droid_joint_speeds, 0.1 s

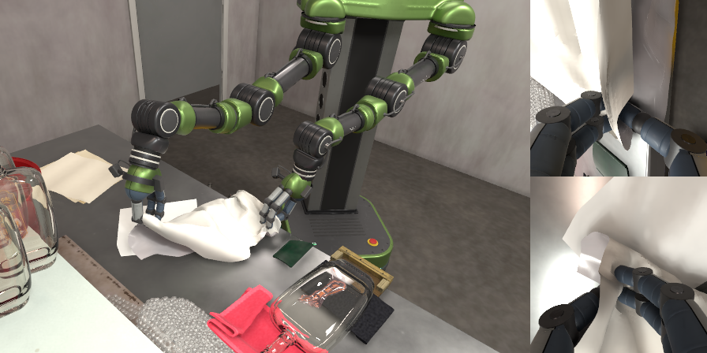R joints 41 70 38 9 -73 165, 663 -711 830, -6 2 -100, -90 44 6, 0, tips 0 -4 146, 12 5 148, -12 5 147. L joints -50 73 18 1 -82 -5, 612 -432 777, 44 -62 -64, -37 53 -76, 0, tips 0 7 144, 12 -6 146, -12 -3 146. Torso joints 335. Camera 1350 -570 1403, -83 13 -55, 11 99 7

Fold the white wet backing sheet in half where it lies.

[0.01, 0.10, -0.23, -0.13, 0.18, -0.01, 1.00, 0.000, 0.000, 0.000, 0.000, 0.000, 0.000, 0.000, 0.000, 0.000, 0.00, 0.01, -0.02, 0.00, 0.01, 0.00, 1.00, 0.000, 0.000, 0.000, 0.000, 0.000, 0.000, 0.000, 0.000, 0.000, 0.000]
